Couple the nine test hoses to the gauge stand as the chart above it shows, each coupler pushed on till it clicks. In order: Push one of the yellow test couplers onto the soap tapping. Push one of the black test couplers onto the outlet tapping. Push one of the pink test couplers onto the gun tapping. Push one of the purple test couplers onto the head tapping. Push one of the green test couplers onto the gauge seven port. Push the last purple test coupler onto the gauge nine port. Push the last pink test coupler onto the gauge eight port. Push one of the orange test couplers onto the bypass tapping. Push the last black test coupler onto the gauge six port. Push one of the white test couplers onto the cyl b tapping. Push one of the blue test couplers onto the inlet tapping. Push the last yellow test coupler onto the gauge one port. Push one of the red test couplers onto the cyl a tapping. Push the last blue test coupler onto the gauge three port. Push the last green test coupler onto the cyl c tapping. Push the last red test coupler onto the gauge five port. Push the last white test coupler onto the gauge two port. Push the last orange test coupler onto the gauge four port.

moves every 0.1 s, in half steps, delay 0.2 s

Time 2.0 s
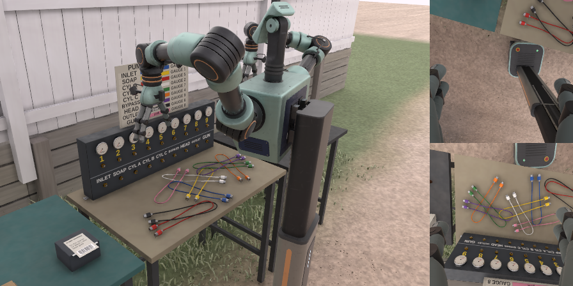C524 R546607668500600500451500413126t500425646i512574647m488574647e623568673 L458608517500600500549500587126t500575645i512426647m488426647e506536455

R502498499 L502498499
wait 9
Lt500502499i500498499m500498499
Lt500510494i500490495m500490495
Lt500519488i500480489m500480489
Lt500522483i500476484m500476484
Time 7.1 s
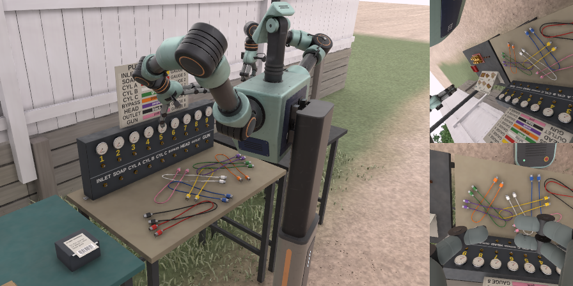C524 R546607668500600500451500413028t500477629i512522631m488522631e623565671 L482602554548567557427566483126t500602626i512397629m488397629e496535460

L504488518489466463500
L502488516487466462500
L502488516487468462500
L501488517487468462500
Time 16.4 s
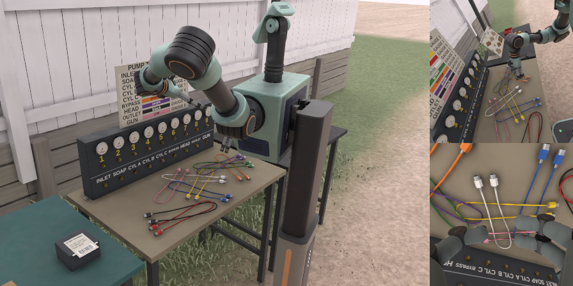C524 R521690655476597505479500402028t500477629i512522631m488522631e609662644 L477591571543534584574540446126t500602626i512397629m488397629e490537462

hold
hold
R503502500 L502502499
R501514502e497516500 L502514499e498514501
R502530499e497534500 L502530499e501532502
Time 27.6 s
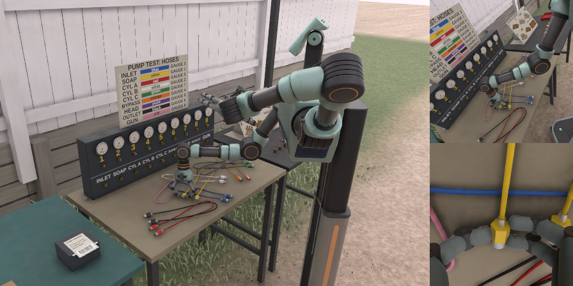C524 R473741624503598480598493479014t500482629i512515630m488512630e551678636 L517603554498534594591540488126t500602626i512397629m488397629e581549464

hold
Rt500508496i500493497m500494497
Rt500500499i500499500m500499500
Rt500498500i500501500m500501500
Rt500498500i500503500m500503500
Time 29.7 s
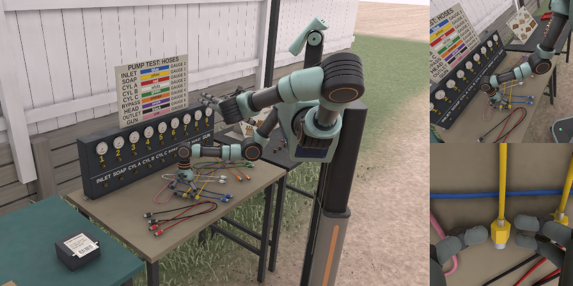C524 R474741624502598481596493472028t500476630i512522631m488522631e552678636 L517603554498534594591540488126t500602626i512397629m488397629e581549464

R503500500500506500500
hold
hold
Rt500505500i500495500m500495500
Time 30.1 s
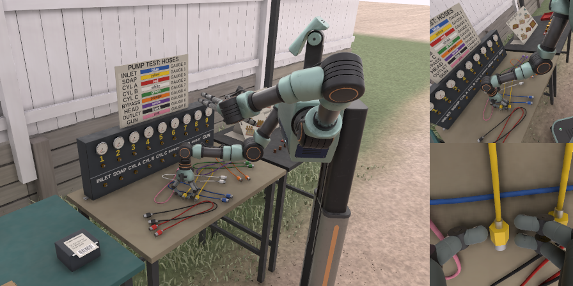C524 R474741625501598482594493465028t500476630i512522631m488522631e553679635 L518603554498534594591540488126t500602626i512397629m488397629e581549464

hold
Rt500505500i500495500m500495500
Rt500503500i500495500m500495500
Rt500503500i500494500m500495500
Rt500500499i500498499m500498499
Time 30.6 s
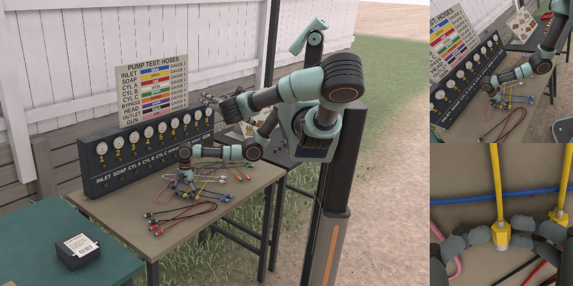C524 R474741625501598482594493465019t500481630i512517631m488517631e553679635 L517603554498534594591540488126t500602626i512397629m488397629e581549464

Rt500506495i500494496m500494496
R501500502t500512492i500490494m500490494
Rt500514492i500489494m500489494
Rt500513494
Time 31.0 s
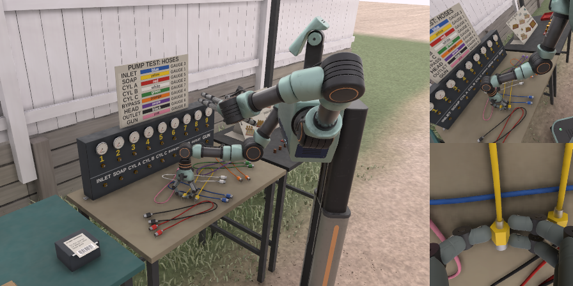C524 R474741625501598482594493465016t500481629i512515631m488515631e553679635 L518603554498534594591540488126t500602626i512397629m488397629e581549464

Rt500509496i500492496m500492496
hold
hold
R502474503498502497500
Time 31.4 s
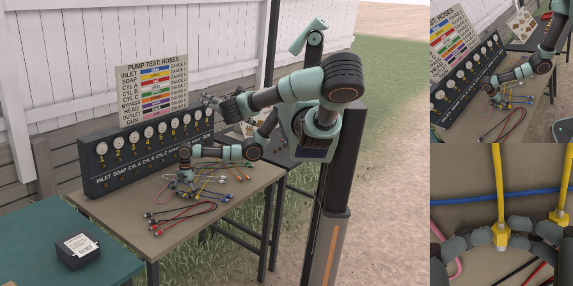C524 R474741625501598481594493466014t500483628i512514630m488514630e553679635 L517603554498534594591540488126t500602626i512397629m488397629e581549464

R506446508495504497500
R512414521494506499500
R523396535498508504500t500510495i500491496m500491496
R530394550501510517500t500511494i500490495m500490495
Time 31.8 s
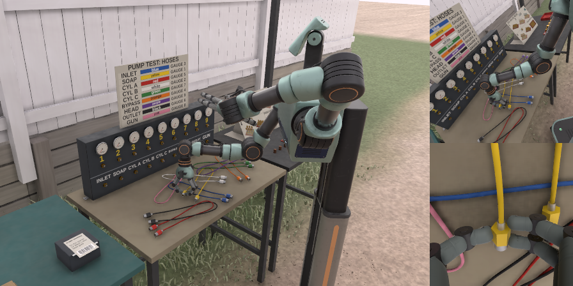C524 R474736625502598480593491464014t500483628i512514630m488514630e553679636 L517603554498534594591540488126t500602626i512397629m488397629e581549464

R536406558502512529500t500512493i500488494m500489494
R542404566506510533500t500513493m500488494
R547396575509508534500t500514493i500487494 L504498502
R547392575514506530500m500488494
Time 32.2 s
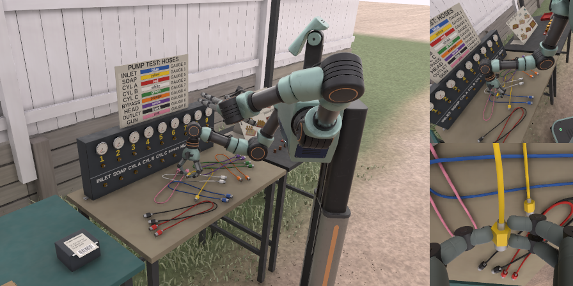C524 R479715634488597480591502458014t500483628i512514630m488514630e562682645 L517603554498534594591540488126t500602626i512397629m488397629e581549464

R545390576520502525500
R542388569522498521500
R536388558521496517500
R530386548516494510500
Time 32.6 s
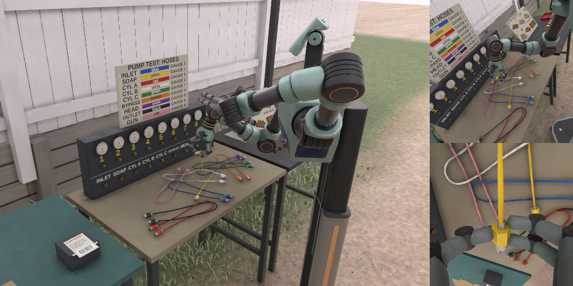C524 R488692650466593491585527455013t500484629i512514631m488514630e574679669 L518603555498534594591540488126t500602626i512397629m488397629e581549464

R526376543508494501500
R524368540503498498500
R521362537500510503500
R520354532498520507500
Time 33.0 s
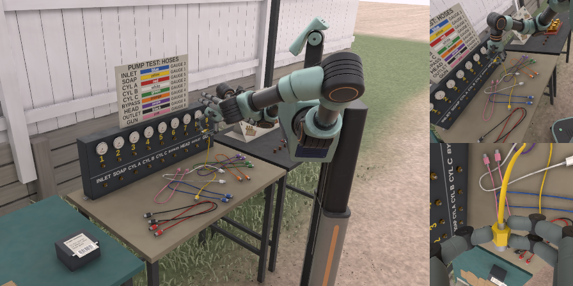C524 R495667662458591501584539463013t500484629i512514631m488514630e574657699 L518603555498534594591540488126t500602626i512397629m488397629e581549464

R522352531496524511500
R516398520496516508500
R500518497501494494500
R487606480503478488500
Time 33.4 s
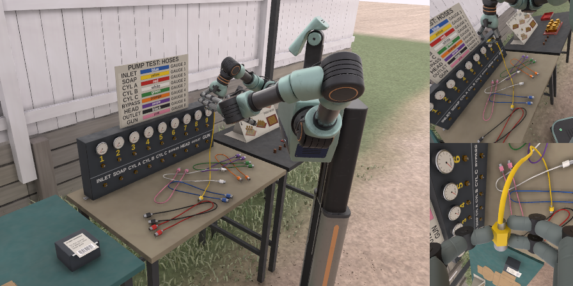C524 R499637669455589505577542453013t500484629i512514631m488514630e574624715 L517603555498534594591540488126t500602626i512397629m488397629e581549464

R491554489499490496500
R504448505496510511500
R514386512493520521500
R518374513492524522500t500510495i500489494m500490496e525410519
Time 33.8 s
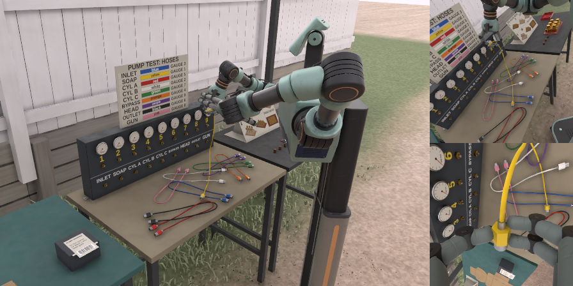C524 R497646668458591503582539457013t500484629i512514631m488514630e574630713 L517604555498534594591539488126t500602626i512397629m488397629e581548464

R517378515492524522500e463502491
R506450508498510507500t500512494i500488493m500489495e454544488
R494562499506488482500t500514492i500487492m500488493
R493600498510482474500
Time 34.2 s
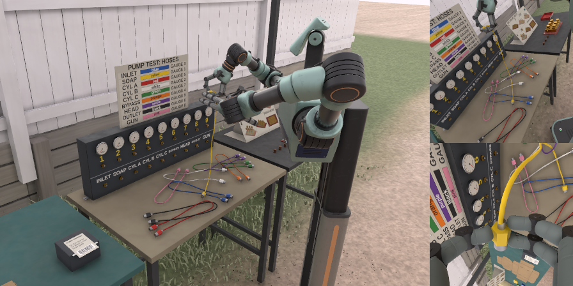C524 R500620671445583506567548443013t500484629i512514631m488514631e576615716 L519603554498534594591540488126t500602626i512397629m488397629e581549464

R502540499504492492500
R507474499497504510500
R513442500494510515500e548416518
R512440498494510515500t500513493i500488493m500488494e540428509
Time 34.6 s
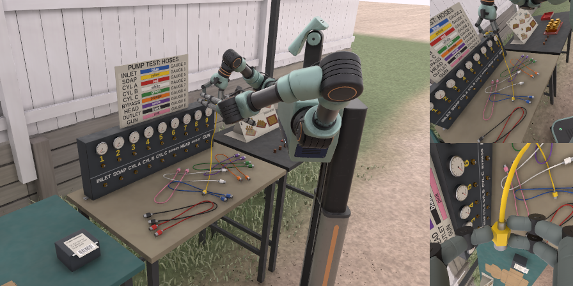C524 R498632671454589506575542450013t500484629i512514630m488514630e574622715 L517604555498534594591539488126t500602626i512397629m488397629e581548464

R503442500494510515500t500509496i500491495m500491496e531450504
R497446500494510515500e513482500
R497448502492508516500t500511494i500489494m500490495e504490502
R501448502492508516500t500513492i500488493m500489494e514476502
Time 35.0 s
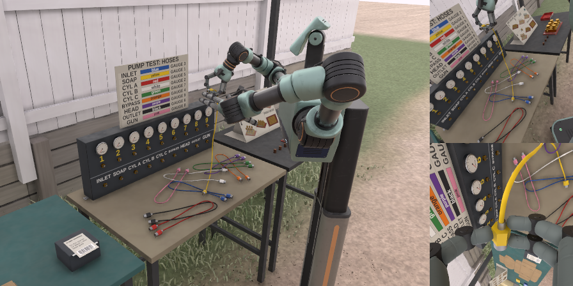C524 R500620671445583506566548443013t500483629i512514630m488514630e583606718 L518603554498534594591540488126t500602626i512397629m488397629e581548464

R507446502494510515500t500514492i500487493m500488494e532464498
R508442501494510515500e561424493
R507444499494510515500e576402483
R506462498496506511500e555428482
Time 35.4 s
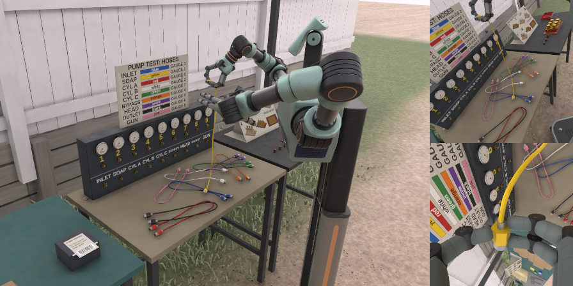C524 R499609671436577506556552436013t500483629i512514630m488513630e586601718 L517603555498534594591539488126t500602626i512397629m488397629e581548464

R503530498504494489500e499492498
R497598500512482467500e472508504
R494606502514482466500e479488499
R500518503503496495500
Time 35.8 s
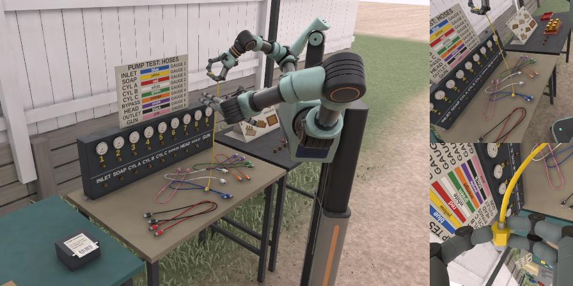C524 R500608671436577507556552435013t500483629i512513630m488513630e594589716 L518603554498534594591540488126t500602626i512397629m488397629e581548464

R507420499490512526500
R510376497482520542500
R510378500484522541500
R507448499494510515500
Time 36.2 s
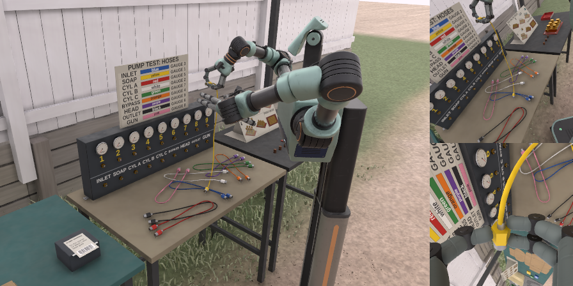C524 R499610671437578506558552437013t500483629i512513630m488513630e591594717 L517604555498534594591539488126t500602626i512397629m488397629e581549464

R505540496508494484500
R498526497504494492500
R495436504490508526500
R502368506479520550500
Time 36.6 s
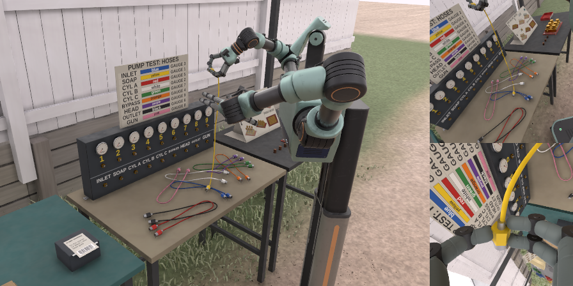C524 R501599671429570507547555431013t500483629i512513630m488513630e598586715 L519603554498534594591540488126t500602626i512397629m488397629e581549464

R511356501475520558500
R516364498478518556500
R509374495474512551500
R502384496471504544500
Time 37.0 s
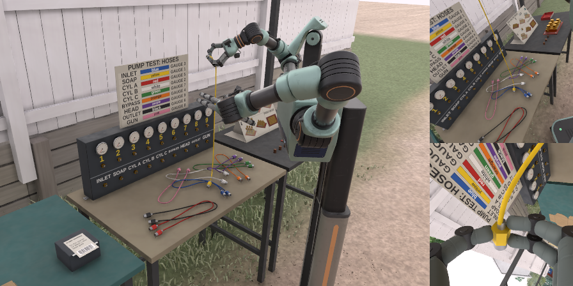C524 R499579672413549508524556421013t500483629i512513630m488513630e602587714 L517604555498534594591539488126t500602626i512397629m488397629e581548464

R496394498467498536500
R497414502471494528500
R501440502482494519500
R504468499
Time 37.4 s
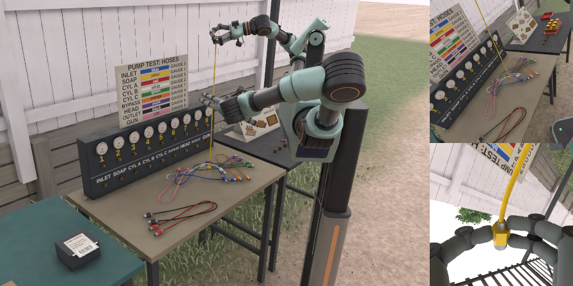C524 R499552672402518505502540408013t500483629i512513630m488513630e615578708 L518603554498534594591540488126t500602626i512397629m488397629e581548464

R506490498498498504500
hold
R503498498500500500500
hold
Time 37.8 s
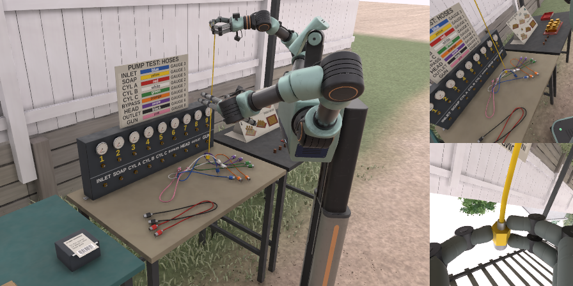C524 R499546672401512502503534406013t500483629i512513630m488513630e615579708 L518603555498534594591539488126t500602626i512397629m488397629e581548464

hold
hold
hold
hold
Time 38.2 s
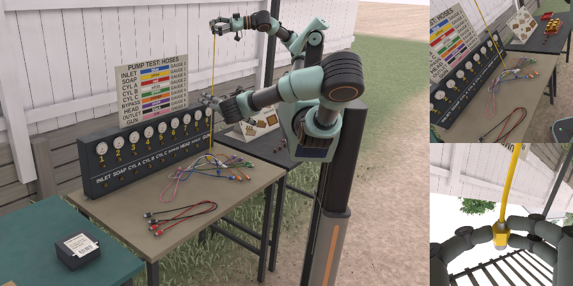C524 R499546672401512502503534406013t500483629i512513630m488513630e615578708 L517603555498534594591540488126t500602626i512397629m488397629e581548464

hold
R505496496
hold
R506498498
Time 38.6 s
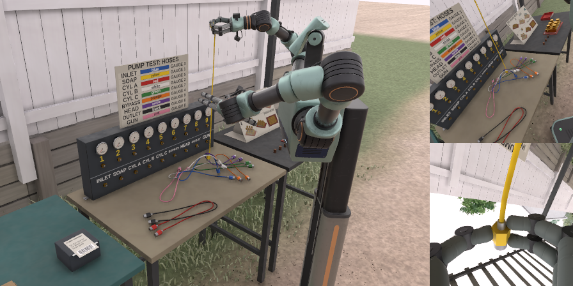C524 R499546672401512502503534406013t500483629i512513630m488513630e615578708 L518603555498534594591540488126t500602626i512397629m488397629e581548464

hold
hold
hold
hold
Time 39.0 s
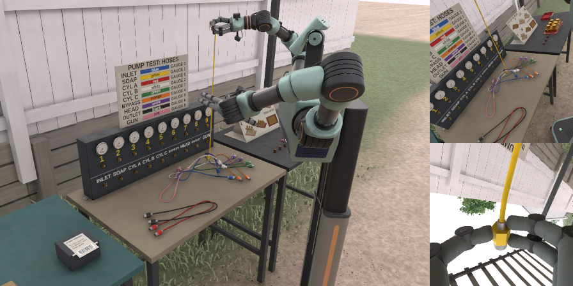C524 R500546671401512502503534406013t500483629i512513630m488513630e615578708 L518603555498534594591540488126t500602626i512397629m488397629e581548464

hold
hold
R503498498495496497500
R503500498488492494500
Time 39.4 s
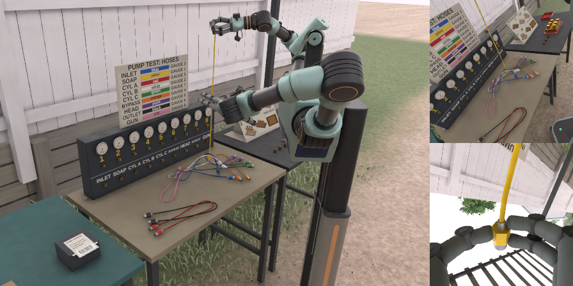C524 R500546671401512502503534406013t500483629i512513630m488513630e615578708 L518603555498534594591539488126t500602626i512397629m488397629e581548464

R503502495478490492500
R503504495471486490500
R502504493467484488500
R501508492468482485500
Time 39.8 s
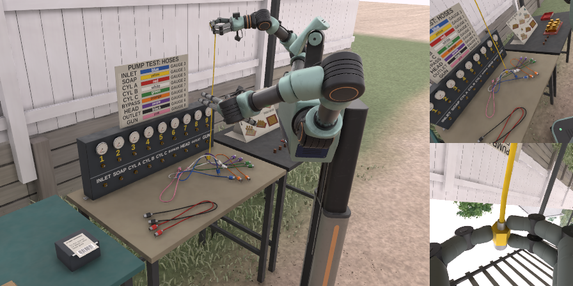C524 R500546671401515496508525404013t500483629i512513630m488513630e614580709 L518603555498534594591540488126t500602626i512397629m488397629e581548464

R502526480482486481500
R503546465497486480500
R504558453507486479500
R504558453508484481500
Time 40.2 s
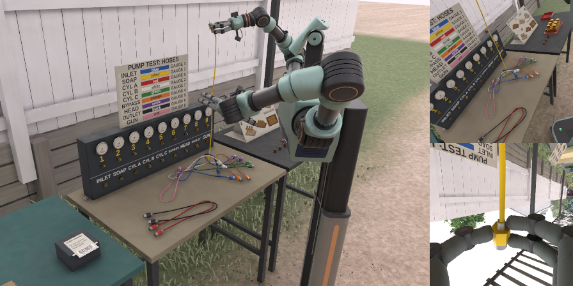C524 R499550669405524480521504402013t500483629i512513630m488513630e609584712 L517603555498534594591539488126t500602626i512397629m488397629e581548464

R502552458506486482500
R501550463505486483500
R502538473506490488500
R504526482504492492500
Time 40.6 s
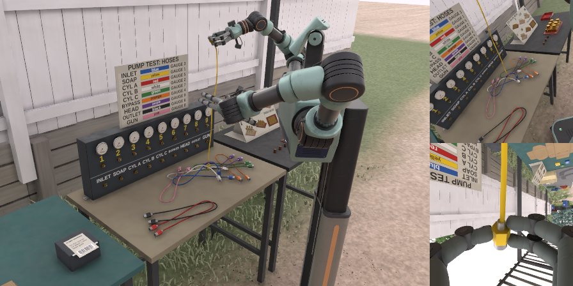C524 R499562659412538472532504405013t500483629i512513630m488513630e609581711 L518603555498534594591540488126t500602626i512397629m488397629e581548464

R505512491
hold
hold
hold
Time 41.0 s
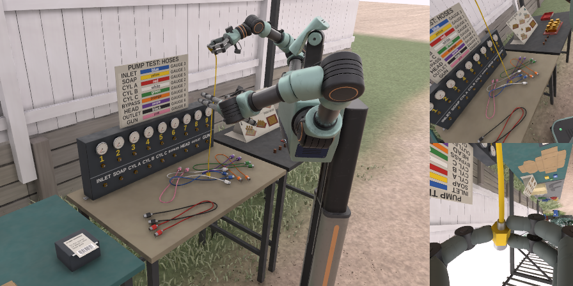C524 R499569655416544468537504407013t500483629i512513630m488513630e609579710 L517603555498534594591539488126t500602626i512397629m488397629e581548464

hold
hold
hold
hold
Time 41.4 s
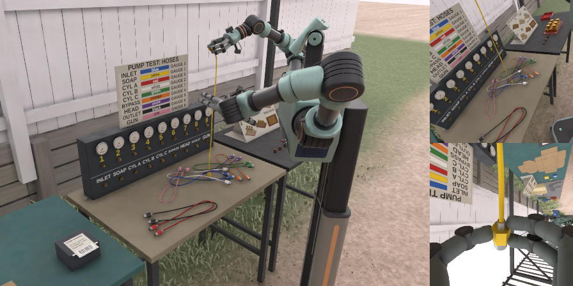C524 R499569655416544468537504407013t500483629i512513630m488513630e609579710 L518603555498534594591540488126t500602626i512397629m488397629e581548464

hold
hold
hold
hold
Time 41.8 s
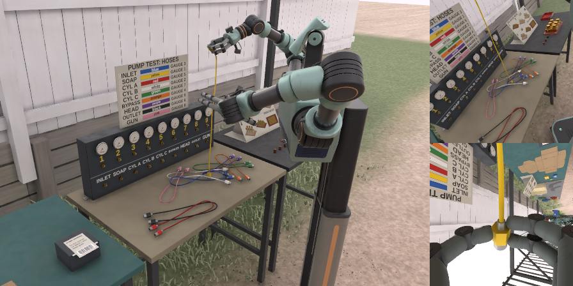C524 R499569655416544468537504407013t500483629i512513630m488513630e609579710 L518603555498534594591540488126t500602626i512397629m488397629e581548464

hold
hold
R503498500496494498500
R503498500492488493500
R501498502487480490500
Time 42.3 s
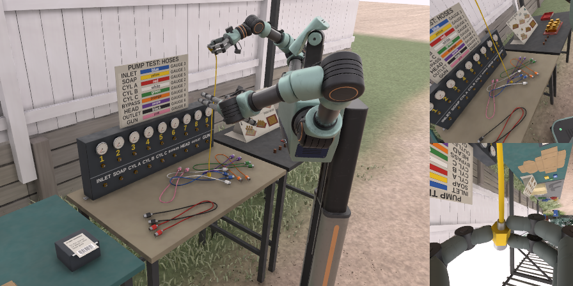C524 R499569655416544468538504407013t500483629i512513630m488513630e609579710 L518603555498534594591540488126t500602626i512397629m488397629e581548464

R501498504484476487500
R501498504482472484500
R501498507484472482500
R497500525490486485500
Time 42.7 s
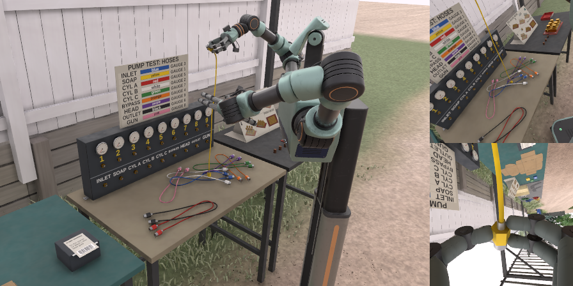C524 R499569655426546451551491415013t500483629i512513630m488513630e603584714 L517603555498534594591539488126t500602626i512397629m488397629e581548464

R492502547500502487500
R489504560506512488500
R487508564506518488500
R489512563506520488500
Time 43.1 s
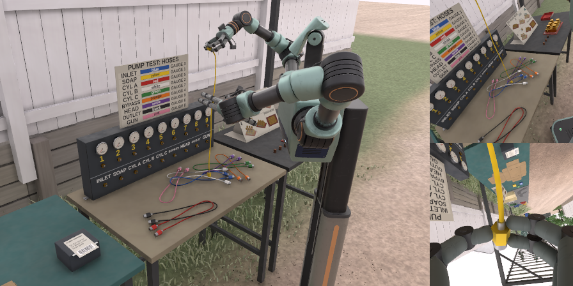C524 R497570662435551444555481419013t500483629i512513630m488513630e602581713 L518603555498534594591540488126t500602626i512397629m488397629e581549464

R489518560504520486500
R489530554499516480500
R490540549493510475500t500514491i500488494
R493544536482500471500
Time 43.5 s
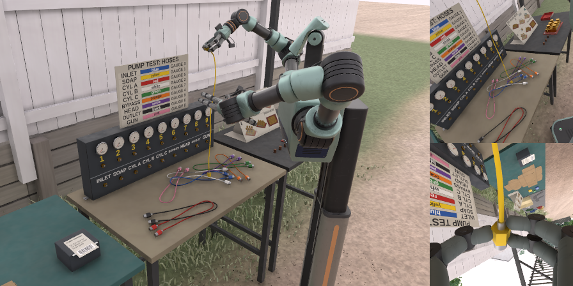C524 R494574676434559454542478412013t500483629i512513630m488513630e601579712 L518603555498534594591540488126t500602626i512397629m488397629e581548464

R494544525471494470500
R497534515472492474500t500513492i500490494m500489494
R499520508479494483500t500510494i500492496m500492496
R504506502
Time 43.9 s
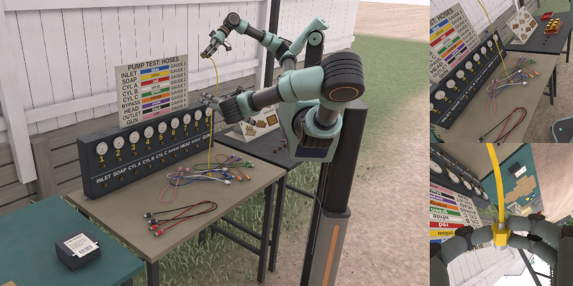C524 R492583683448564443536456418013t500484629i512513630m488513630e596579713 L518603555498534594591540488126t500602626i512397629m488397629e581548464

R506500498
R505496496500500500500
hold
hold
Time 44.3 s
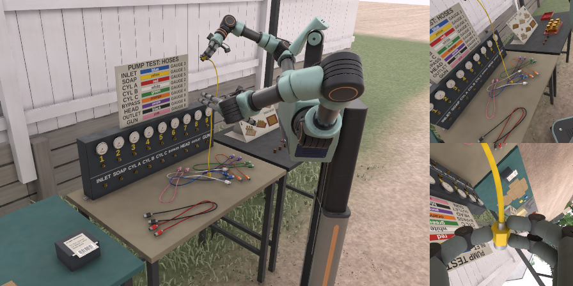C524 R492585684452562438535449421013t500483629i512514631m488514631e594579713 L518603555498534594591540488126t500602626i512397629m488397629e581549464

hold
hold
R504498499491494502500
R507498499479486506500
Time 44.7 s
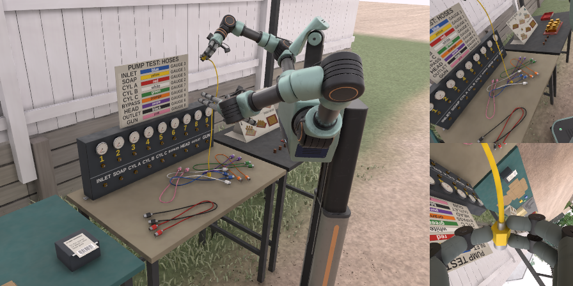C524 R492585684452562438535449422013t500483629i512514631m488514631e594579713 L517603555498534594591539488126t500602626i512397629m488397629e581548464

R506502501465478510500
R502502503456472512500
R504504502465478507500
R504500499
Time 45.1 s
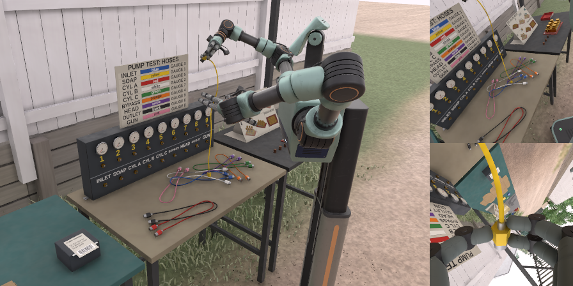C524 R493585683458547422547438437013t500483629i512514631m488514631e591586715 L518603555498534594591540488126t500602626i512397629m488397629e581549464

hold
R507496492500500500500
hold
R504498499
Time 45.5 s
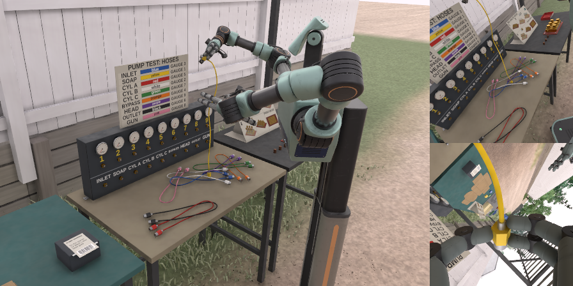C524 R493585684462537415552432448013t500483629i512514631m488514631e588589716 L517603555498534594591539488126t500602626i512397629m488397629e581549464

hold
R503500500
R505508506497498502500
R506518513492496503500
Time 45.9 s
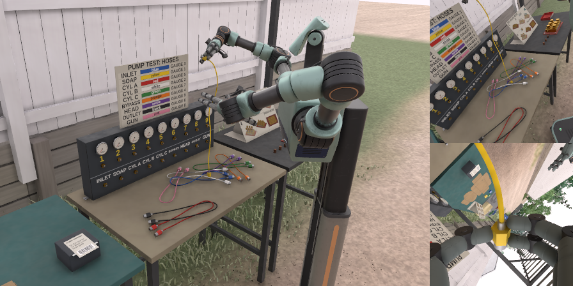C524 R493585684462536415552432448013t500483629i512514631m488514631e588589716 L518603555498534594591540488126t500602626i512397629m488397629e581548464

R504536525485492504500
R502552529481490502500e469590506
R499566524478486502500
R494570512478484502500i500491495m500491495
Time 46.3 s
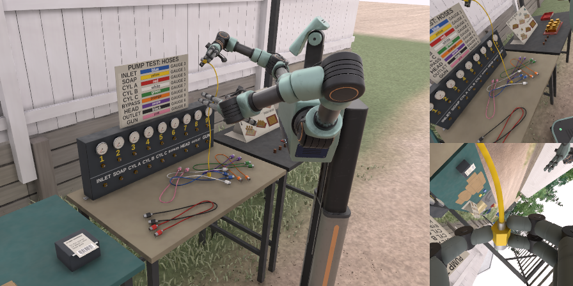C524 R493591688465529411556430456013t500483629i512514631m488514631e586598717 L518603554498534594591540488126t500602626i512397629m488397629e581548464

R490568497480484501500
R490560487483484501500i500492496m500491496
R492542483488488502500
R496526485493492501500
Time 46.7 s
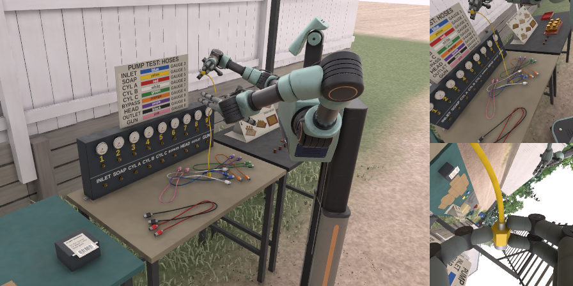C524 R491607690477512403561424476013t500483629i512513631m488513631e574624715 L517603555498534594591539488126t500602626i512397629m488397629e581549464

R501512492
hold
hold
hold
